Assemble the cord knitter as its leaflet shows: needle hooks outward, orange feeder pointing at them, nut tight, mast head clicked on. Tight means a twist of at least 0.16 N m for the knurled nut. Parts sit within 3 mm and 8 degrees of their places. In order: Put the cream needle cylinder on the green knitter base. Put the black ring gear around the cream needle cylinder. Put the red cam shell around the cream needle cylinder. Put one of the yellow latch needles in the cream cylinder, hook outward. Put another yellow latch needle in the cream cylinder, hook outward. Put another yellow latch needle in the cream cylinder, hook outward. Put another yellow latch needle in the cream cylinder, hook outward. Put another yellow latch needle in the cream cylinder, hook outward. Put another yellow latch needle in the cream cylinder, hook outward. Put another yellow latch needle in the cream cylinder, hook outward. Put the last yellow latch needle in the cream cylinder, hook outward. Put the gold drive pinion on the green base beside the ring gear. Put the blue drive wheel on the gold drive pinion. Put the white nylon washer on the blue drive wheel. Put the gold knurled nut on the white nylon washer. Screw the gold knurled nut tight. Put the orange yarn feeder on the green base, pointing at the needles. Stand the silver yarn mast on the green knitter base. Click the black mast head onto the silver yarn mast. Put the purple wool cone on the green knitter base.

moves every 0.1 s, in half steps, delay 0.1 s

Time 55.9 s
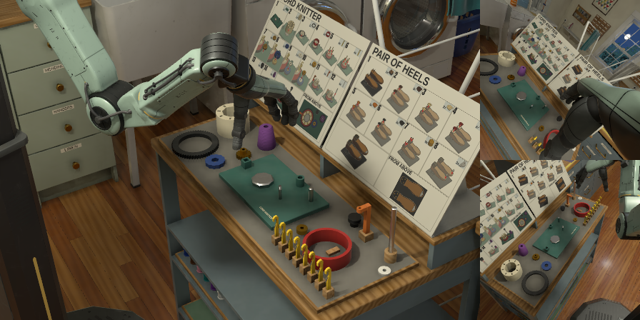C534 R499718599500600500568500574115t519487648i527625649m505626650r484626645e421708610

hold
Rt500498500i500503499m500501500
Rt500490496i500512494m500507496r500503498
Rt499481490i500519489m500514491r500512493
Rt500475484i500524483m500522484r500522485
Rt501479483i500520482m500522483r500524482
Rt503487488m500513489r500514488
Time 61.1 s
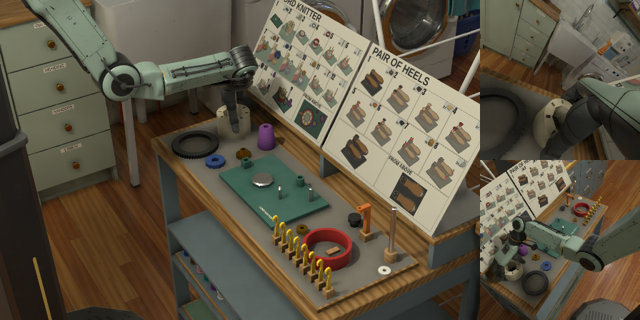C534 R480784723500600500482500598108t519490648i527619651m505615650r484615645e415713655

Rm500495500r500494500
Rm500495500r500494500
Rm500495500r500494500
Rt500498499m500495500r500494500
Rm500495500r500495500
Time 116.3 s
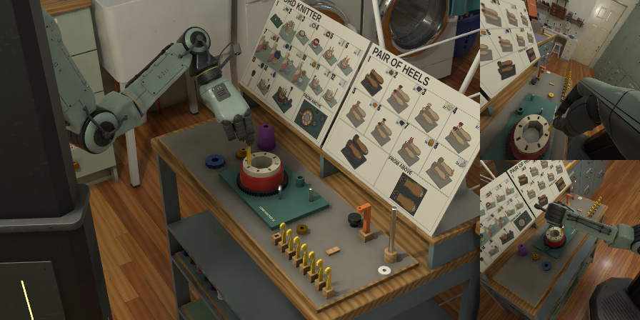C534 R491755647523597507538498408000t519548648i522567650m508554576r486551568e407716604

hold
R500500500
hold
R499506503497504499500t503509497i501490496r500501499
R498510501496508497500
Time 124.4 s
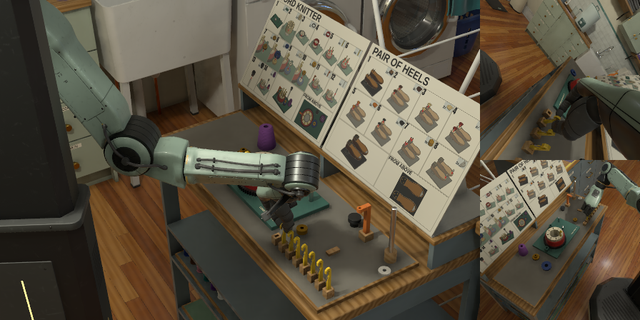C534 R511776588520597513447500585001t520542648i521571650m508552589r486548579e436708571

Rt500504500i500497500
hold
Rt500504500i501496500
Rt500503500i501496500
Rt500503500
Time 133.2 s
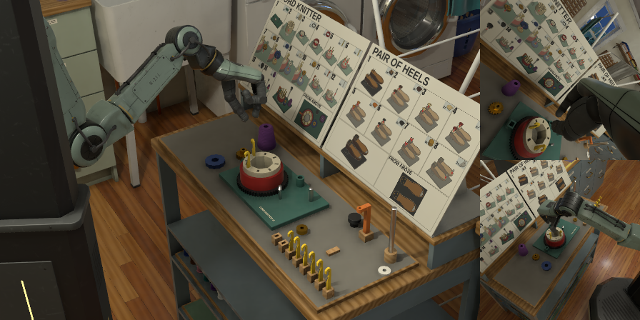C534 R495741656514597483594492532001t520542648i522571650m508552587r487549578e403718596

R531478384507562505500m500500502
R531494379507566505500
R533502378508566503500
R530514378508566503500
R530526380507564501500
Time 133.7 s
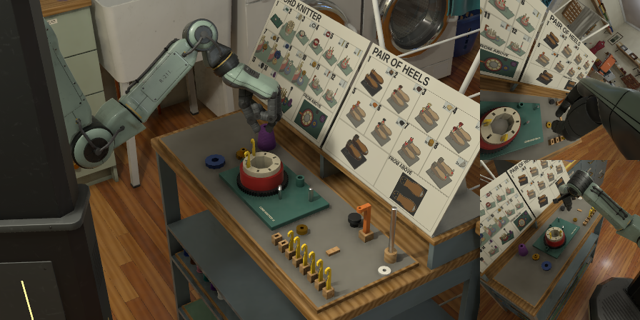C534 R503737625501599488596496474001t520542648i522571650m508552590r487549579e408718592

R529538383506562499500
R527550388508560498500
R525566397507556496500
R521578407504550495500
R518586418503544496500
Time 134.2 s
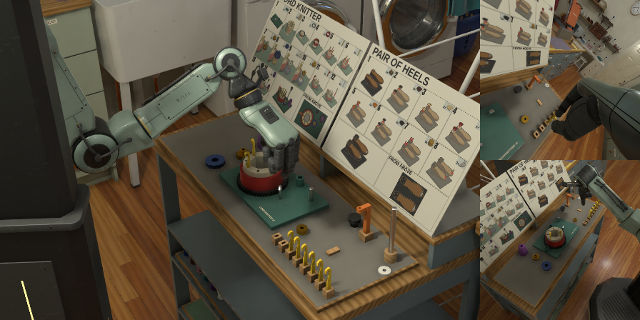C534 R511751596498600498568500427001t520542648i522571650m508552590r487549579e411718587

R514586432503536496500
R510572454500524496500
R505552475500514496500
R502528490
hold
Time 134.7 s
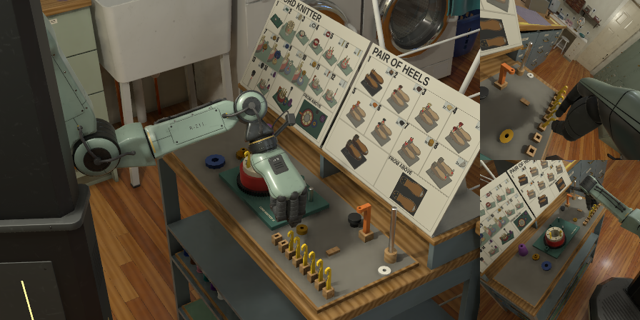C534 R514770583500600501548501412001t520542648i522571650m508552590r487549579e412718586

hold
R502512495498504501500
R506522490500506500500
R505526493500504500500
R502526499
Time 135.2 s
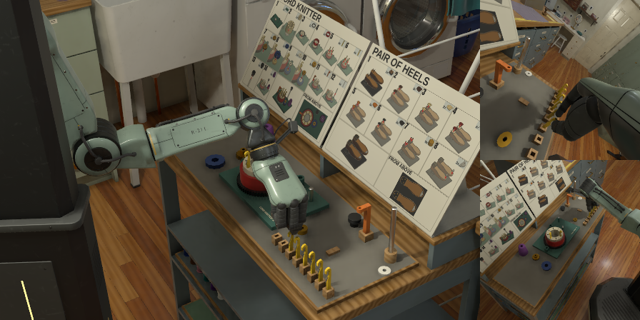C534 R515773582500600500546500411001t520542648i522571650m508552590r487549579e414717586

R498516501
R498506501
hold
Ri499502501
hold
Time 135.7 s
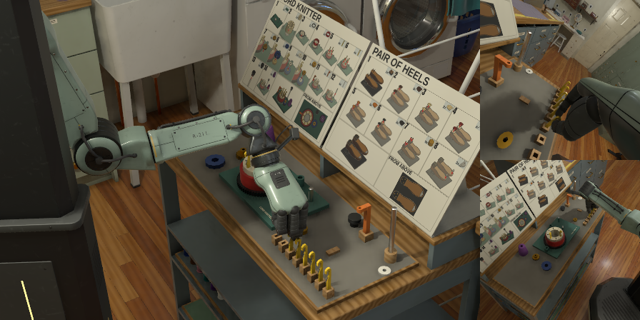C534 R515776582500600500546500411001t520542648i521571650m508552590r487549579e414717586

hold
Rt499501501i500498500
Rt500503501i501494500
Rt500504501i501494500
Rt500506500i501493500
Rt500506499
Rt500505498i501495498m500500499
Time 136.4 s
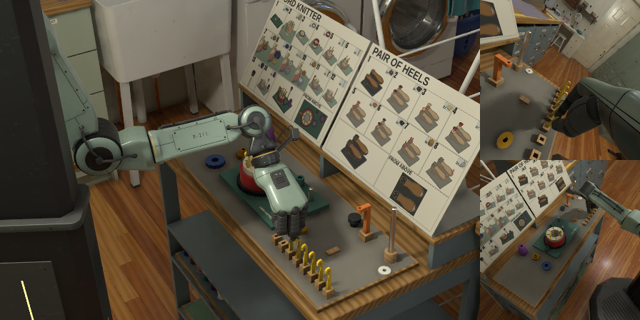C534 R515776582500600500546500411000t520545650i522566651m508552590r487549579e414717586

R500492500t501508497i502491497m500500497r500500497
R500472500t501512496i502487495m500499496
R499452507500494500500m500500496r500500496
R494436532500478500500m500500496r500500497
R489430560500460500500t502512496m500500496r500500497
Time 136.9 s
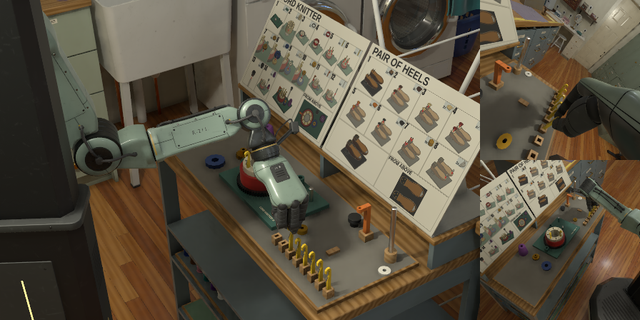C534 R515769583500600500549500413000t519546649i522564650m508552585r487549576e412718586

R485434587497440499500m500500496r500500497
R485444608497424499500m500500496r500501497
R483458618499418498500
R482472620501416497500m500500496r500501497
R482484620503414496500
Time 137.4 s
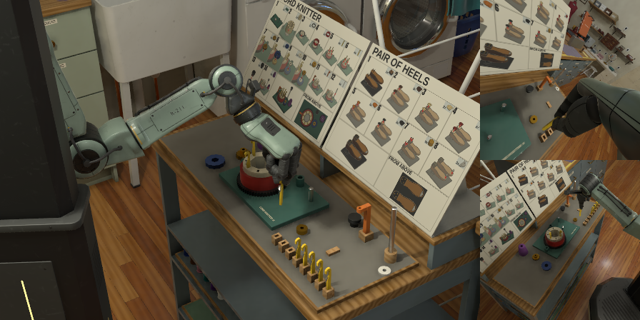C534 R510753610502600498592497460000t519546649i522564650m508552579r487550571e403720586

R481492619503416496500m500501497r500501497
R484496615503420496500
R485504601504428498500
R490514571504448500500
R496520540504470500500
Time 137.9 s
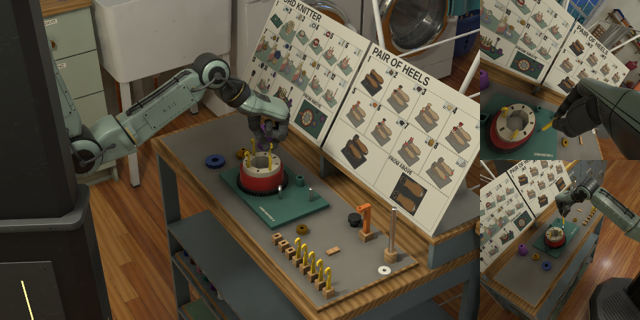C534 R505752640505600501595495531000t519546649i522564650m508553576r487551568e402720587

R499514516
hold
hold
R498506501503500496500
R497508504503498492500
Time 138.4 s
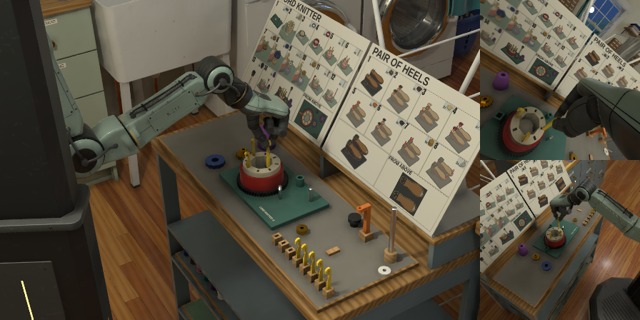C534 R505755643505600503592495539000t519546649i522564650m508553576r487551568e402720587

R499508503503500494500
R500504500
R499506498500500500500
R500508500
R500508500
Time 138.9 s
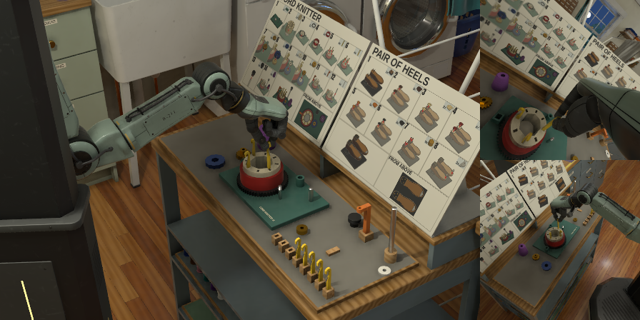C534 R505757644508600504592491539000t519546649i522564650m508553576r487551568e400720586

R500508500
hold
hold
Rt503512496m500501500r499501499
hold
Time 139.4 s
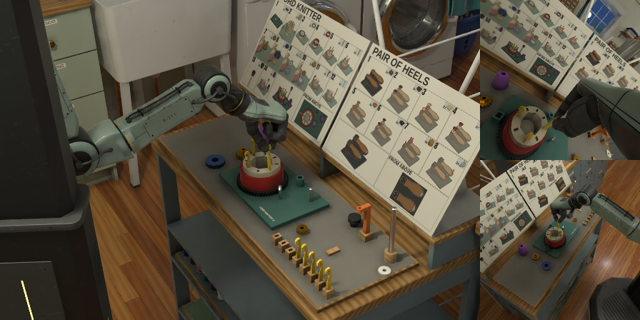C534 R505758644508600504592491539000t519546649i522564650m508554576r487551568e400720586

R500502500
R498516501
R498530501
R500532500
R500526500
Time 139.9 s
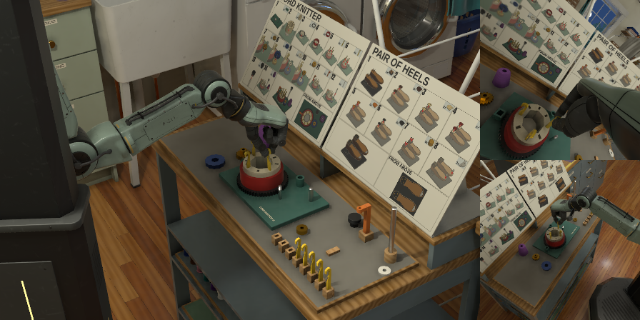C534 R505763644508600504592491539000t520546649i522564650m508554576r486552567e399720585

R500514500
R500504500
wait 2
Rt501506498i501494498
Rt500499500i500499500
Ri500501500
hold
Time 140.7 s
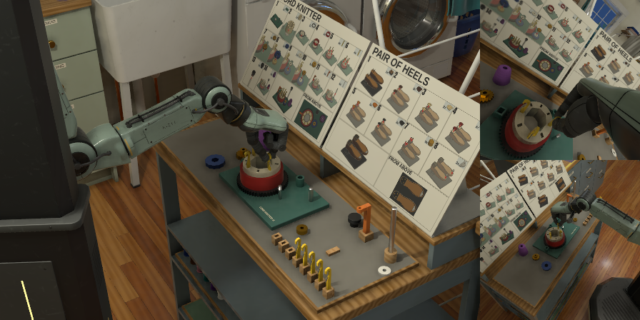C534 R505765644508600504592491539000t519545649i522565651m508554576r486552567e399720585

Rt501500500i500501500
Rt501499500i500501500
Rt500495500i499505500m500500501r500500501
Ri499506499m500501504r500498506
Rt500497500i500504500m500498508
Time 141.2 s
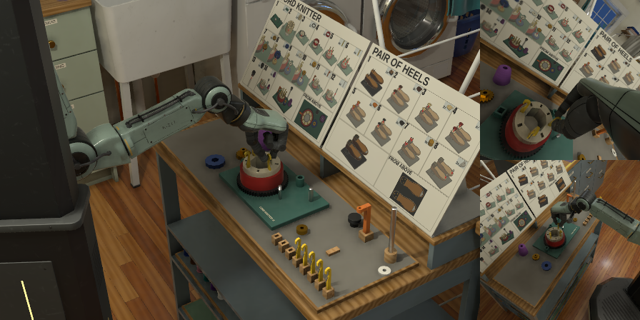C534 R505765644508600504592491539002t520541649i521570650m508555577r486551569e399720585

Rt500501500i500502500m500496507r501499506
R500486500t500501500m500498507r501499506
R500460500t500501500m500500506r501499506
R502436487500508500500
R506424465498522501500
